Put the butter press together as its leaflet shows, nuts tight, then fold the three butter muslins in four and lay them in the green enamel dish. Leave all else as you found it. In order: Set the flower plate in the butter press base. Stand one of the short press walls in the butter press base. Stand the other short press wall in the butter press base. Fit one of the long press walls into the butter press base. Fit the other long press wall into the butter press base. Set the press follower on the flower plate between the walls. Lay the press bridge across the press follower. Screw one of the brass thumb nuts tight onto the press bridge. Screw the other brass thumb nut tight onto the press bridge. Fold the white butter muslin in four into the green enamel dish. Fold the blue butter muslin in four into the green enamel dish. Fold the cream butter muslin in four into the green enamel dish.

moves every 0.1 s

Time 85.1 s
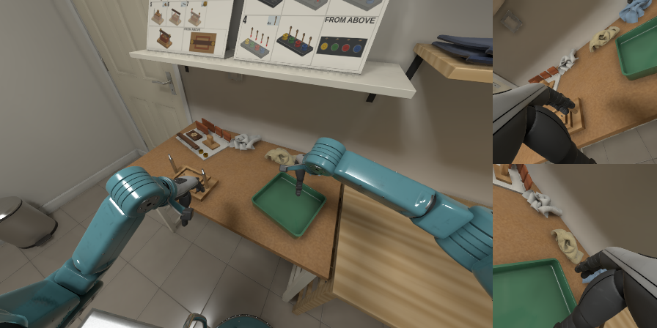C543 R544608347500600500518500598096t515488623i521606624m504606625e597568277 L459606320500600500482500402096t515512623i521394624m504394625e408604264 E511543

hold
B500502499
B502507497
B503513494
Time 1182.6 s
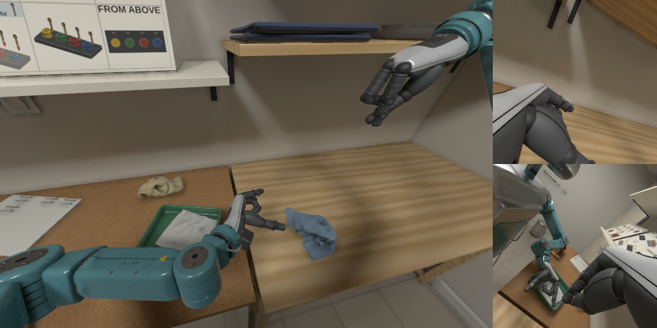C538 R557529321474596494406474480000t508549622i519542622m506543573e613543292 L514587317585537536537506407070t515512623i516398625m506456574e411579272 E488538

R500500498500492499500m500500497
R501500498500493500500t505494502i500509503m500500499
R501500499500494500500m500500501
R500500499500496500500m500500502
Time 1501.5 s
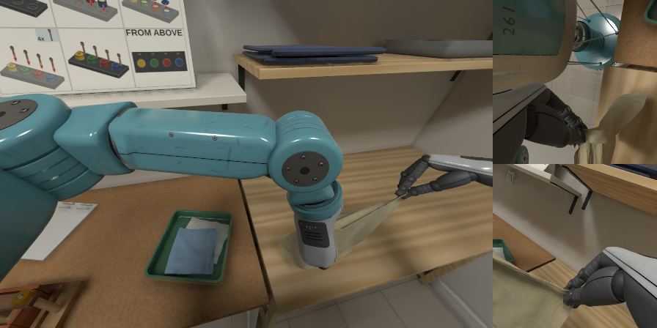C538 R589569313459591504457477587000t515545625i522552626m502546625e621583243 L536574292553567551501439579000t512458625i521450625m503449625e443524288 E488538

R500497499 L499501500494491493500
R500497500 L500501500494492493500
R500497500 L500501500494492493500
R500497500 L499502499494491493500
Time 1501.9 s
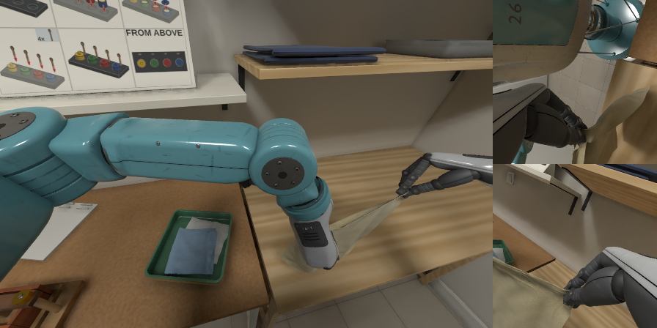C538 R589568313459591504457477587000t515545625i522552626m502546625e622583243 L536574292554566552485447584000t513458625i521450626m503449625e438528289 E488538

R500497499500499500500 L499502499494491493500
R500497499 L500501500494492493500e489505500
R500497500 L500501500494492493500
R500497500 L499501500494491493500
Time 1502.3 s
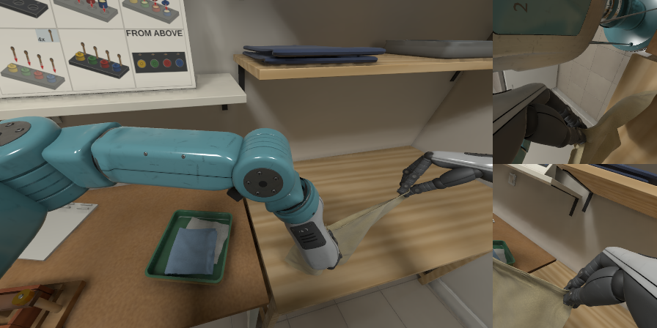C538 R589567313459591504456477587000t515545625i522552626m502546625e622582244 L535575292554565553469457585000t513458625i521450626m503449625e434531289 E488538

R500497500 L499502499493491493500
R500497500 L500501500493492493500
R501497500 L500501499494492494500
R501497500 L500501500495492494500
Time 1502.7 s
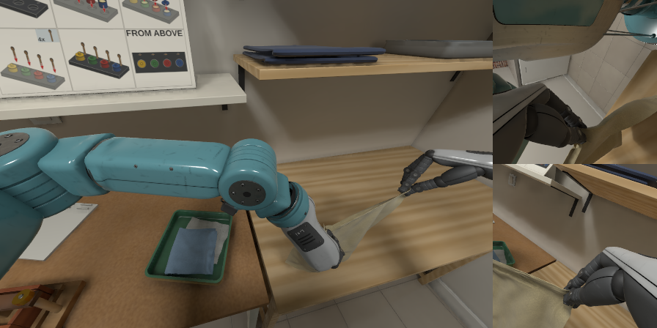C538 R589565313459591504456477587000t515545625i522552626m502546625e623581244 L536575292554565554455469583000t513458625i521450626m503450625e430534289 E488538

R500497500 L499501499496494495500
L499501499497496496500
L499501500498497498500
L500501500498498499500
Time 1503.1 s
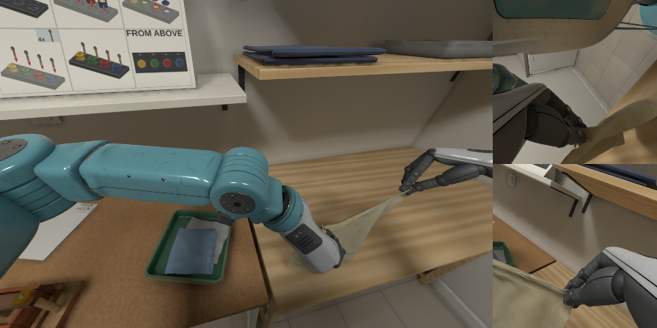C538 R588565313459591504456477587000t515545625i522552626m502546625e623581245 L535576292554564554447476581000t513458625i521450626m503450625e428536289 E488538

L500500500
hold
hold
hold
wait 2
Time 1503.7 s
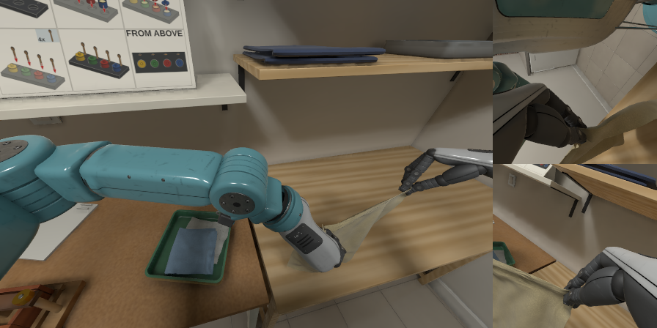C538 R588565313459591504456477587000t515545625i522552626m502546625e623581245 L536576292554565554446477581000t513458625i521450626m503450625e428536289 E488538

R500502500499500500500 L499503501
R500504501 L499505501
R500507502499499500500 L498508502
R499510502 L498510503
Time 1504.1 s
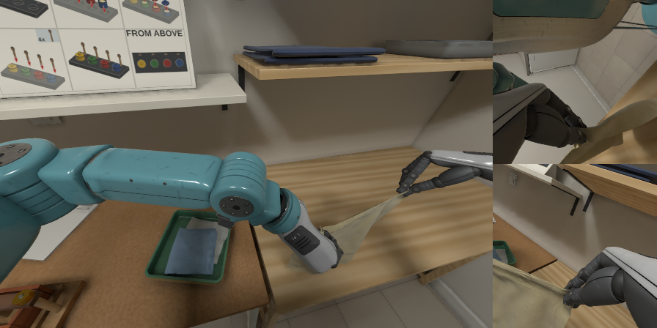C538 R588567313459591502456478587000t515545625i522552626m502546625e623581245 L535578292554564554446477581000t513458625i521450626m503450625e427537289 E488538

R499512503499500499500 L498511504501499501500e498502500
R498513505498500499500 L497511504e498502500
R497514507498499499500 L497511506e497505500
R497515509498499499500 L496511509500500499500e495508499
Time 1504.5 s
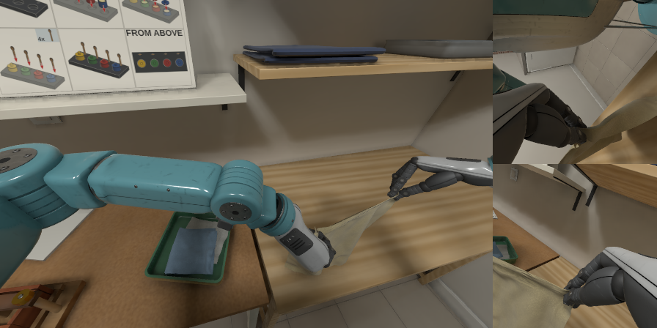C538 R587573315460592500455481587000t515545625i522552626m502546625e622582244 L534583295553564555446476581000t513458625i521450626m503450625e427539289 E488538

R497515512498499499500 L495509512499499499500
R496515514 L494508515499498499500
R495513517499500499500 L493507517499498499500
R494510518499500499500 L493506517
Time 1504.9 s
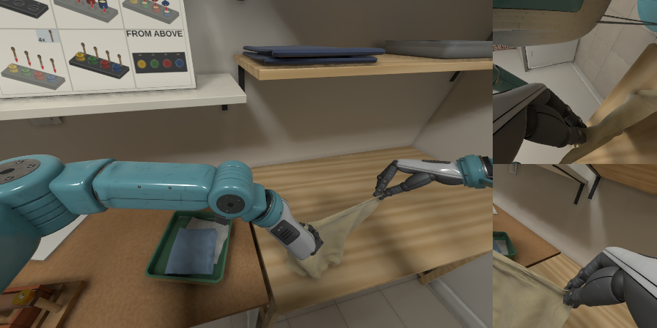C538 R585579322462592497454484587000t515545625i522552626m502546625e622582246 L532586301553564555444478580000t513458625i521450626m503450625e424543288 E488538

R494507519499500499500 L492504518499499499500
R493505520499500499500 L492503519
R493504521499499499500 L492502520499499499500
R492504521499499499500 L492502521499499499500
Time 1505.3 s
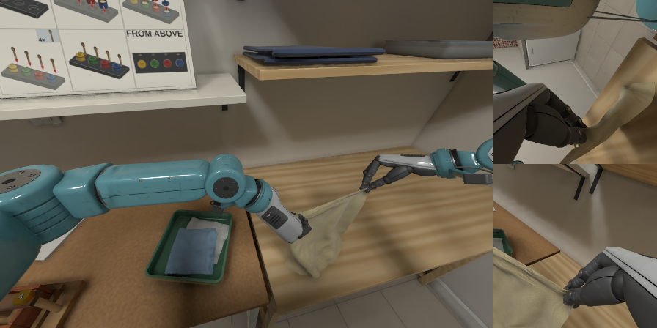C538 R582581330463593494452486587000t515545625i522552626m502546625e624577251 L529587309554564555443480579000t513458625i521450626m503450625e422547288 E488538

R492504521e506484514 L491503520
R493505520 L491504520
R493507519500500500500 L492505520
R493507519 L492506519e499505499
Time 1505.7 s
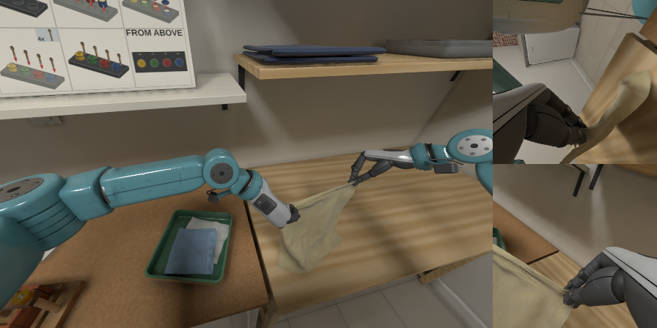C538 R579584338463593494452487587000t515545625i522552626m502546625e626571257 L525589318554564555442481579000t513458625i521450626m503450625e421551287 E488538

R493508519 L492508518e500506499
R493510519 L492509518500500500500e501508499
R493511518 L493510518500501500500e503509499
R493511517 L493511517500502500500e504508500
